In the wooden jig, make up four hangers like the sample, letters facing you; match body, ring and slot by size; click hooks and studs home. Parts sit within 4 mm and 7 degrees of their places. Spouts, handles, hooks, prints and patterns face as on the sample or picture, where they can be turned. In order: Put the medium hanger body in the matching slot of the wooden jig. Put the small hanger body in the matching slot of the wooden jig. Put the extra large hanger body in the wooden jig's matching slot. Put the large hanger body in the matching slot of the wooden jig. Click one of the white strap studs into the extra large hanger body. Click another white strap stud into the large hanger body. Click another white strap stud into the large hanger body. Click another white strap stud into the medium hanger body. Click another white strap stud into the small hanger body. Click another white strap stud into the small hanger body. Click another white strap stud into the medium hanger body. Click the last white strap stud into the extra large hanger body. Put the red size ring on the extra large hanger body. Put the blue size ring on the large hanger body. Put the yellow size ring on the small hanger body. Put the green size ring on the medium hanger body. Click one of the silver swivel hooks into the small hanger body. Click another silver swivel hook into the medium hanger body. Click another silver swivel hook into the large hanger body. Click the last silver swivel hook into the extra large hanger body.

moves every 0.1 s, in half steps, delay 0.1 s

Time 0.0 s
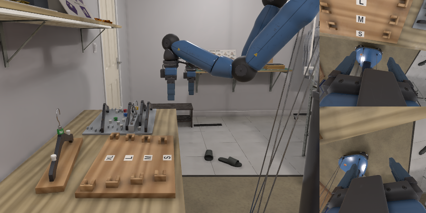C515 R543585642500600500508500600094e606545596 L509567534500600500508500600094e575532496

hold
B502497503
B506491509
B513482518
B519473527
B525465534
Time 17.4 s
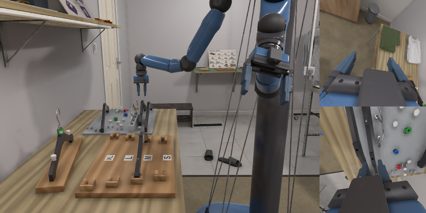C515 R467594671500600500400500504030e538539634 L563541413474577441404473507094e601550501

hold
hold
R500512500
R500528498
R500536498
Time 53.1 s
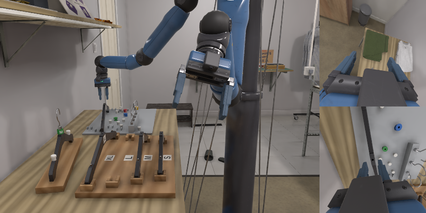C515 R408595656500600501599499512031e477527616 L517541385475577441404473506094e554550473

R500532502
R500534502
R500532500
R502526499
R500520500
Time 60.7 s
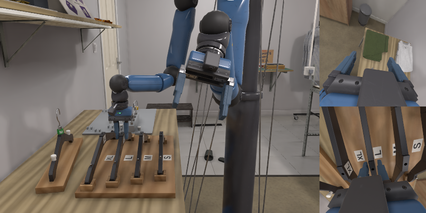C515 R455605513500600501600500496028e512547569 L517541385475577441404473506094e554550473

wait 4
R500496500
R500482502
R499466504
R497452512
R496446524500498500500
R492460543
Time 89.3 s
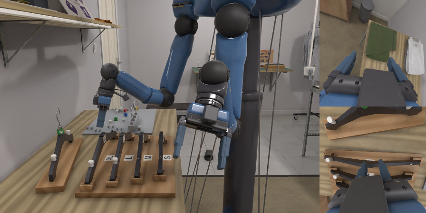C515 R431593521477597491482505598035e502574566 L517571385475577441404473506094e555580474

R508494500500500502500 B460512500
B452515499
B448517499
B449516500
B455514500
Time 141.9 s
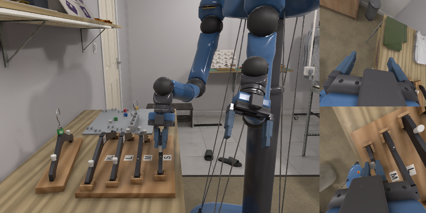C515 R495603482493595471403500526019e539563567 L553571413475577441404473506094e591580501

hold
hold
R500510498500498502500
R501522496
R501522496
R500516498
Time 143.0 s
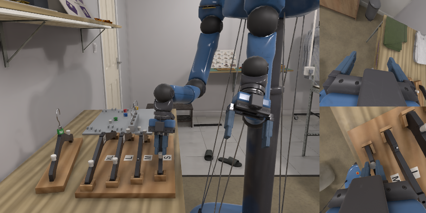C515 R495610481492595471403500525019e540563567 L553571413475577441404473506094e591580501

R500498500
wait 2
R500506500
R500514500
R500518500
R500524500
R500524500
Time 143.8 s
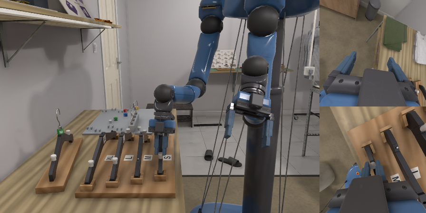C515 R495610481492595470403500525019e540563567 L553570413475576441404473506094e591580502

hold
hold
R500512500
R501502502504500499510
R501500502502500499507
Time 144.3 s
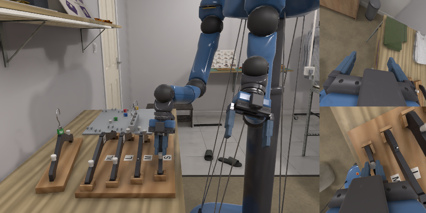C515 R495610481492595470403500525019e540564567 L553571413475577441404473506094e591580501

hold
R500500500
R500498500
hold
hold
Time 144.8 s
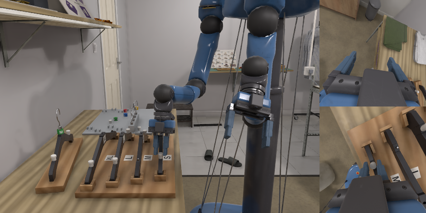C515 R495610482492595471403500525026e540564567 L553571413475577441404473506094e591580501

hold
hold
hold
R500480502
R498462508502502500500
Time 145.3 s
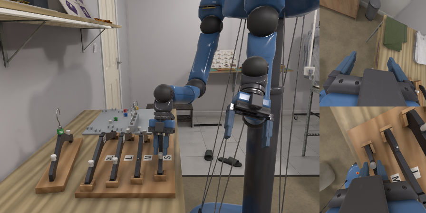C515 R495610482492595471403500525026e540564567 L553571413475577441404473506094e591580501

R495448523502508500500
R490444545502514499500
R484450570503520497500
R479460592503528497500
R476474603505532497500
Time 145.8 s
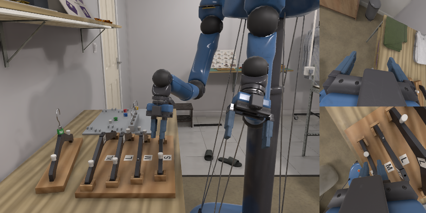C515 R492596494490596474407500537026e539566571 L553571413475577441404473506094e591580501

R473486607505532497500
R473494609505532497500
R473498609505534497500
R473502609502534499500
R474506609502534500505
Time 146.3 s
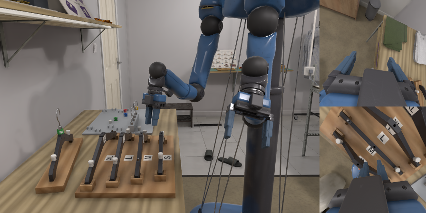C515 R485593523485597481423501564026e541572585 L553571413475577441404473506094e591580501

R474510609504534501500
R474512609504534499500
R473512607502532500500
R473512607501532502500
R473514607501534502500
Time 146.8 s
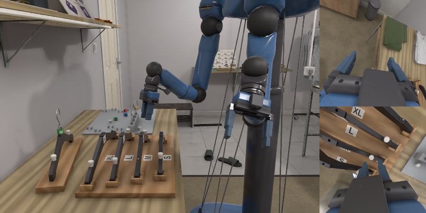C515 R478596553480597487447500585031e546577599 L553571413475577441404473506094e591580501

R475516607501534502500
R475518607501532502500
R473520605501532502500
R473524605499532504500
R476526603499532504500
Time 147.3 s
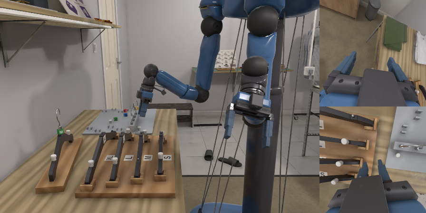C515 R471600582475597495476499597031e552579608 L553571413475577441404473506094e591580501

R477532599501532504500
R476538593501530504500
R481546574499522504500
R486550550499514504500
R494544525501508502500
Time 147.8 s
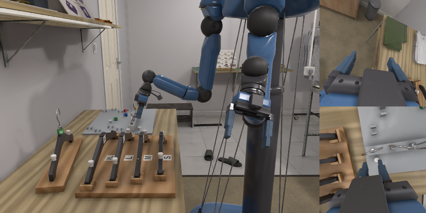C515 R465611606471596500501500600031e557580613 L553571413475577441404473506094e591580501

R499534506
R500518498
hold
hold
hold
R500514500
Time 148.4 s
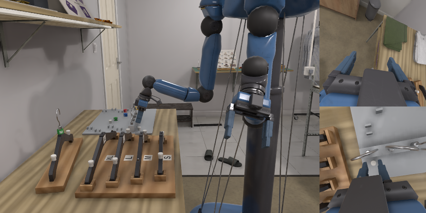C515 R464617608471596502504499600031e559580613 L553571413475577441404473506094e591580501

R502530500
R502534500
R500530500
R500526500
R502522500
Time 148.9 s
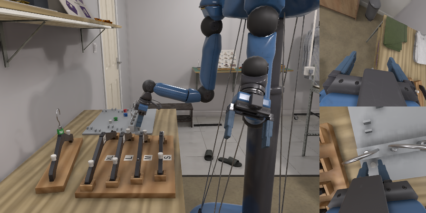C515 R464624608471596502504499600031e560581613 L553571413475577441404473506094e591580501

R502514500
hold
hold
R500498500498500500469
hold
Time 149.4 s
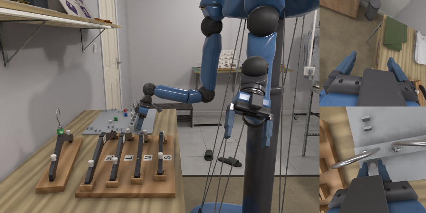C515 R465627608471596501504500600031e561581613 L553571413475577441404473506094e591580501

hold
hold
hold
hold
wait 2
R499482498
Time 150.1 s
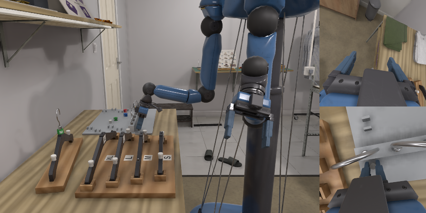C515 R465627608471596501504500600018e561581613 L553571413475577441404473506094e591580501

R499464494
R502452476500496500500
R505448452500490498500
R506448430500486498500
R506452413500484498500
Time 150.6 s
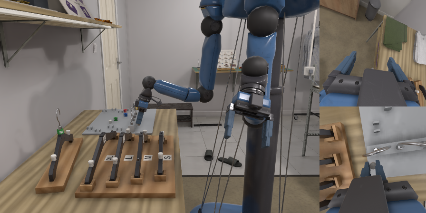C515 R465616600471596500499500600018e559580613 L553571413475577441404473506094e591580501

R506458405500484498500
R506462403500482498500
R507466401499482498500
R507468401499482498500
R507472401498482500500
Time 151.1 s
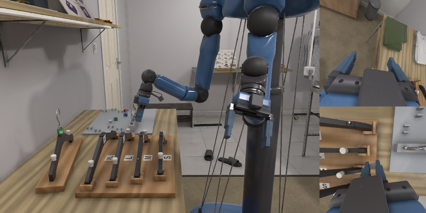C515 R467605574473596496482499598018e551579607 L553571413475577441404473506094e591580501

R507472399498480500500
R507474399500480498500
R507474399500482500500
R507476399498482500500
R507476399498480500500
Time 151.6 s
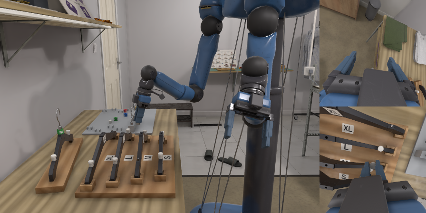C515 R469598546474596491465499594018e542576596 L553571413475577441404473506094e591580501

R508476397498480500500
R508478397498482500500
R508480397498482500500
R506484397500480502500
R506486397500480502500
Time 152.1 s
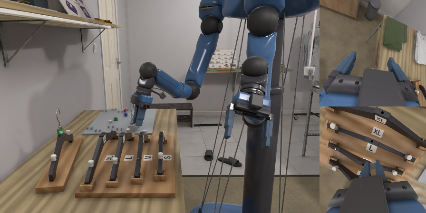C515 R471592517477596486449500586018e535568581 L553571413475577441404473506094e591580501

R508488397498482501500
R508494397498482501500
R507502399498480501500
R507514407498482501500
R507528419498486501500
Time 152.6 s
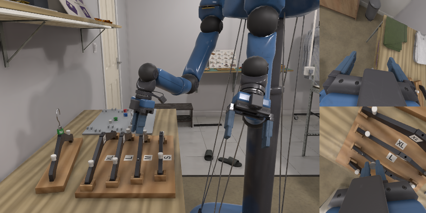C515 R473591488479596482434500575018e530557564 L553571413475577441404473506094e591580501

R503540443498490501500
R502548466498492501500
R501544486
R499532498
R499518504
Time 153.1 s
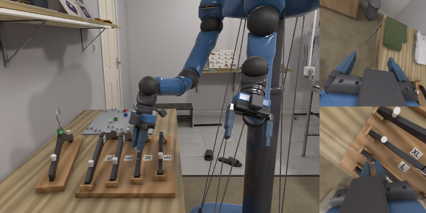C515 R474602477479596479429500570018e529550556 L553571413475577441404473506094e591580501

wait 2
R500500500
hold
R500500500
R500510500
R500520500
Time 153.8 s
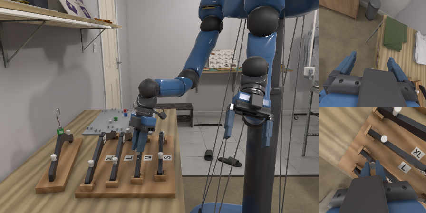C515 R474604477479596479429500570018e529550557 L553571413475577441404473506094e591580501

R500522500
R500518500
R500514500
R500510500
R500508500
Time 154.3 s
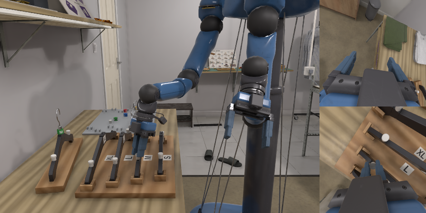C515 R474608477479596479429500570018e529550556 L553571413475577441404473506094e591580501

hold
hold
hold
hold
R501506502
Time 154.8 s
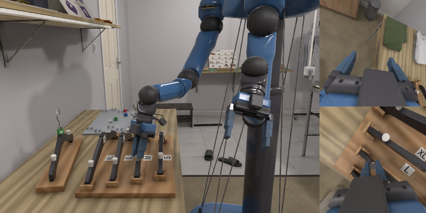C515 R474610477479596479429500570018e529550556 L553571413475577441404473506094e591580501

R502512500
R500516500
R500524500
hold
hold
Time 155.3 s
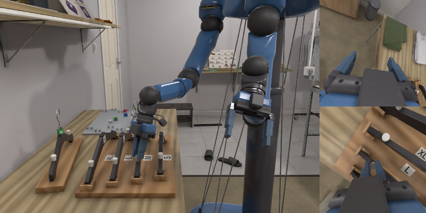C515 R474610477479595478429500570018e529550556 L553570414475576441404473506094e591580502

R500522502503500497500
hold
hold
R500512500
R500502502502500499510
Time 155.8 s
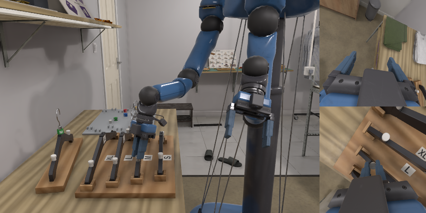C515 R474610477479595479429500570018e529550556 L553571413475576441404473506094e591580502

R500500500502500499507
hold
hold
hold
hold
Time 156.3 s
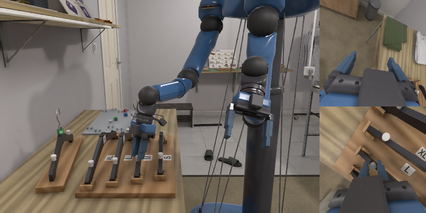C515 R474610477480596480429500570025e529550556 L553571413475577441404473506094e591580501

hold
hold
hold
R499482504
R498464508
R492454527500502500500
